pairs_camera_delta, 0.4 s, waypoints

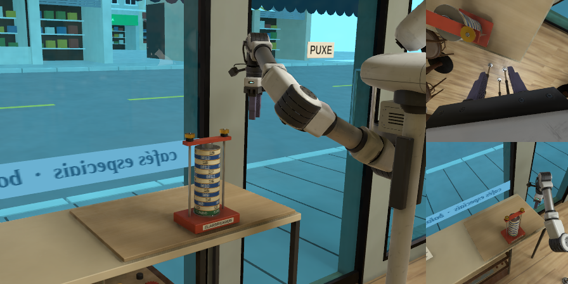R 133 -88 1450, -2 98 21, 35 -19 92, 46. Base. Camera 583, 1 -98 -21

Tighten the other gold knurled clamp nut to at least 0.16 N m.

position x=+5 y=+0 z=+1 rotation rx=+0.0 ry=+0.1 rz=-0.3 | base forward=+0 left=+0 turn_left=+0.0
